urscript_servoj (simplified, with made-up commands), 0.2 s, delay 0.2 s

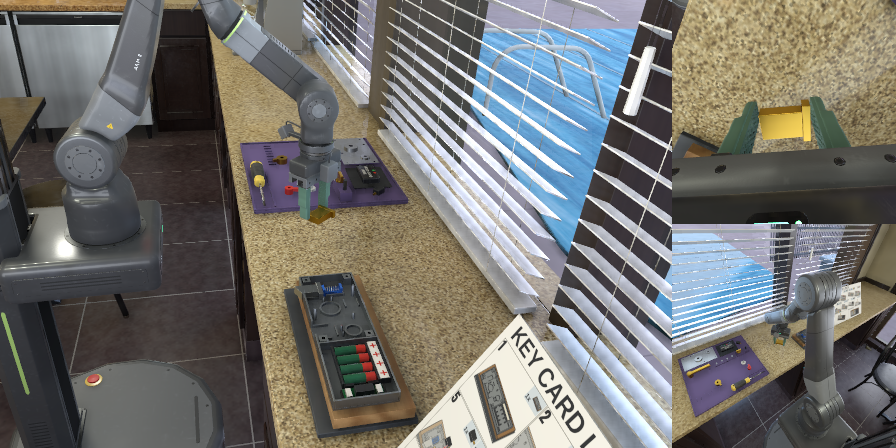R joints 7 33 96 0 51 44, 492 -117 960, 0 0 -100, 78 63 0, 49. Torso joints 481. Base. Camera 261 -1140 1544, 23 83 -51, 97 -24 5
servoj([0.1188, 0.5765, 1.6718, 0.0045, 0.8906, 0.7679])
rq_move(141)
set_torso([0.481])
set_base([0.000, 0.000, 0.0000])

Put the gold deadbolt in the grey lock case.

servoj([0.3478, 0.6121, 1.6095, -0.0035, 0.9173, 0.7814])
rq_move(164)
set_base([0.000, 0.000, -0.0001])
